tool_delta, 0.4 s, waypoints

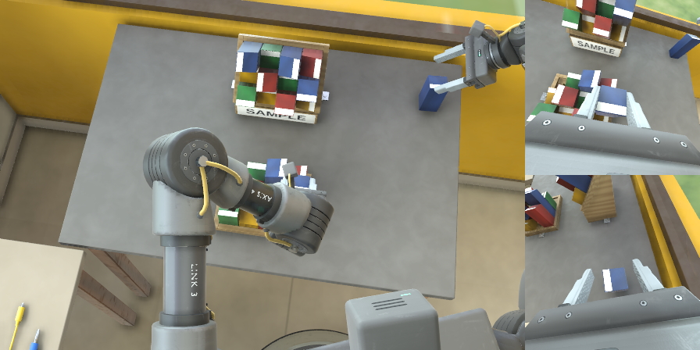R 401 1226 731, -70 71 6, 9 0 100, 70. L 71 1198 455, 11 71 70, 99 0 -15, 43. Base. Camera 1366, 0 93 37, 100 0 0

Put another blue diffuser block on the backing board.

R500500500 L498494510501500499483
